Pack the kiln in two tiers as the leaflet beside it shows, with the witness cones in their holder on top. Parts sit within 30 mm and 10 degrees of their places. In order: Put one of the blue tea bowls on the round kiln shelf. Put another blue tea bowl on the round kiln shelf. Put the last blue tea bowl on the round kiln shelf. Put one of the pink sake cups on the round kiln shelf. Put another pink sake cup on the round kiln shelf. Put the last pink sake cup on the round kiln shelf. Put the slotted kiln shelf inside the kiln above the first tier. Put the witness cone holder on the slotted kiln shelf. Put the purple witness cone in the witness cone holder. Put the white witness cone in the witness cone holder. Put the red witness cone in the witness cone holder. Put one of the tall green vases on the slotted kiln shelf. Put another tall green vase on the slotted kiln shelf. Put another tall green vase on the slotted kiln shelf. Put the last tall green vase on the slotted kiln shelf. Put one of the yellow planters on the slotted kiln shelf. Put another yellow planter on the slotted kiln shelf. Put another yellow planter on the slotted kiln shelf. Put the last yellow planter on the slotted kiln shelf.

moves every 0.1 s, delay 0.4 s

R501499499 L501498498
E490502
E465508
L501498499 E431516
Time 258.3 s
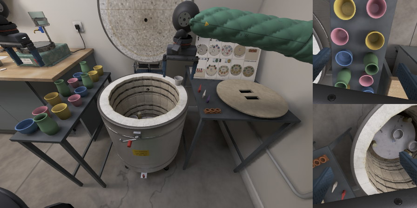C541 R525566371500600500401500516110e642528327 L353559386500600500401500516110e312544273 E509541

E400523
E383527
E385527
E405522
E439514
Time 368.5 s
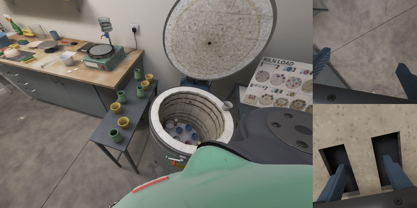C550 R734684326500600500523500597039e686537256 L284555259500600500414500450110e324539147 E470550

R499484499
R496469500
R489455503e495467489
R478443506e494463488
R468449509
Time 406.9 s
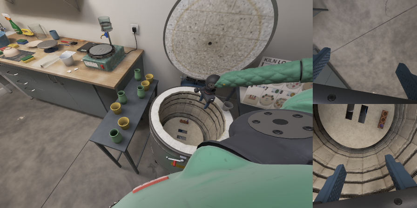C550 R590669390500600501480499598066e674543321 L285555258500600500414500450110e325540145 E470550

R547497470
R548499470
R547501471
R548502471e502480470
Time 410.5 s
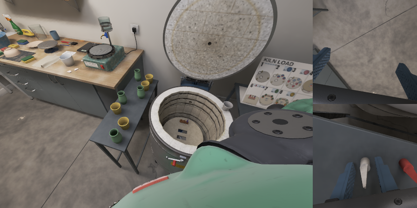C550 R662684345500600499481501598034e682521285 L284555259500600500414500450110e324540146 E470550

R501499500500500500496
hold
R500500499500500500496
R500500499
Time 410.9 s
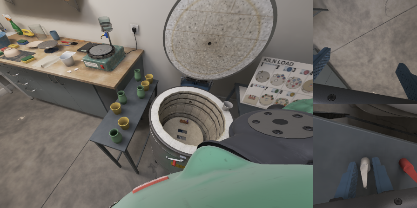C550 R662684345500600500481500598026e682521285 L284555259500600500414500450110e324540146 E470550

R500499499500500500496
hold
R501499499500500500496
hold
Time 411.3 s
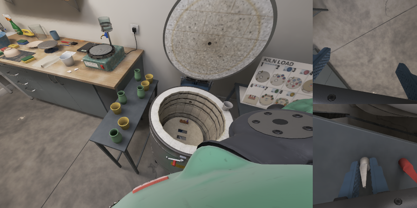C550 R662684345500600500481500598018e682521285 L284555259500600500414500450110e324540146 E470550

R500497500500500500496
R497485501
R492472504e499488485
R479468511e499490488
R466471519e500497496
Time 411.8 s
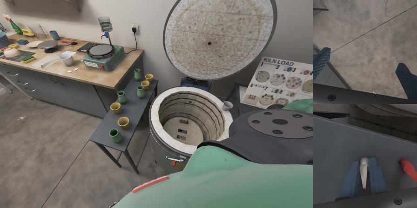C550 R662684345500600500481500598015e682521285 L284555259500600500414500450110e324540146 E470550

R457479525500501500500
R455488527500502501500
R452495528500503501500e500517526
R452498528500503500500e500522528
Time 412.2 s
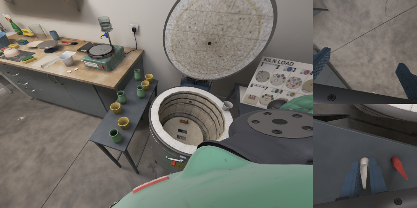C550 R656674349500600500481500598015e682517280 L284555259500600500414500450110e324539146 E470550

R452499528501503500500
R453499527
R452499527500503501500
R452499528500503500500
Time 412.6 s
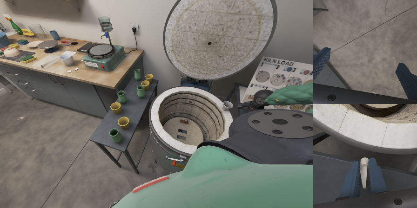C550 R636669360500600500485500599015e682523290 L284555259500600500414500450110e324539146 E470550

R452500529500503500500e491528540
R452501529500503500500e490530539
R453504530501503500500
R455508530501503500500
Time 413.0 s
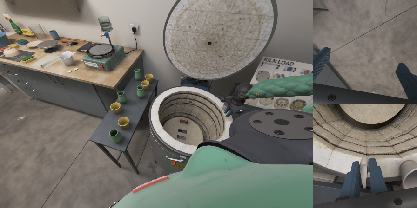C550 R616669371500600500489500599015e680532304 L284555259500600500414500450110e324540146 E470550

R458514530500504500500
R460519531500504500500
R465526531501503500500
R471533531501503500500
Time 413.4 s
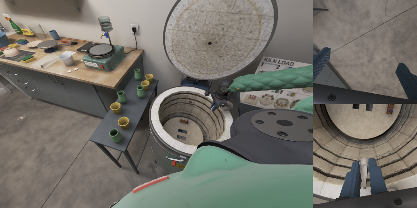C550 R596671384500600500493500600015e675544321 L284555258500600500414500450110e325540146 E470550

R478540529501503501500
R486544527500503501500
R494547524501503500500e473525531
R498550522501503500500
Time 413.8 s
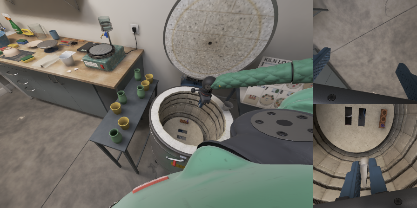C550 R580680397500600500498500600015e664556339 L285555258500600500414500450110e325540145 E470550

R501549520501503500500
R502553518500503500500
R502553516
R501553513501502500500
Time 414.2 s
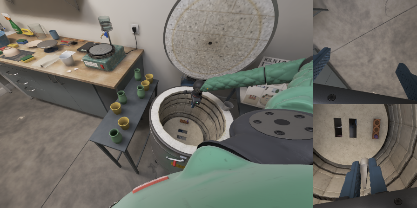C550 R575700408500600500503500600015e654567351 L285555258500600500414500450110e325540145 E470550

R501552510501502500500
R501553507501502500500
R501555504e468536513
R501554502e467536512
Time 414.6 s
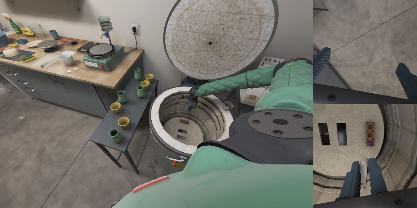C550 R575722415500600499506501600015e643580359 L285555258500600500414500450110e325540145 E470550

R501549501
R501545499
R501536499
R501528499
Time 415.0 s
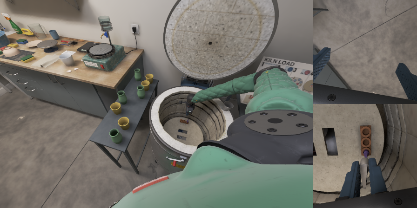C550 R575745418500600500509500600015e631594364 L285555258500600500414500450110e325540144 E470550

R501515499
hold
R500499500
hold
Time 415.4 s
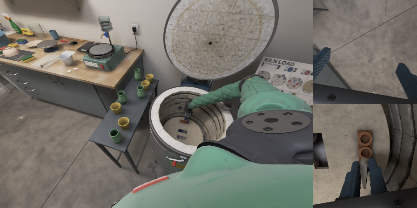C550 R575763418500600500509500600015e623605364 L285555258500600500414500450110e325540144 E470550

hold
R501504500500501500500
R502508501
R502509500
R502506500
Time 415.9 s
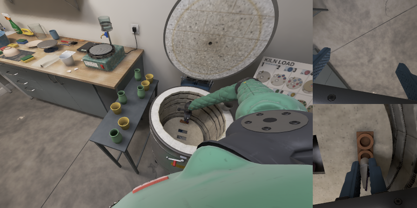C550 R575766418500600500509500600015e622606364 L285555258500600500414500450110e325540145 E470550

R501505499
R500503499
R500504499
R500505500
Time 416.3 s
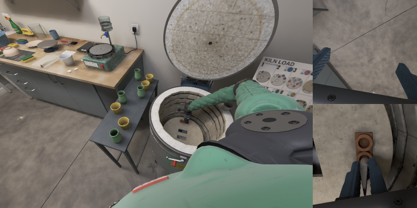C550 R576769419500600500510500600015e620609364 L285555258500600500414500450110e325540144 E470550

R500505500
R501504500
hold
hold
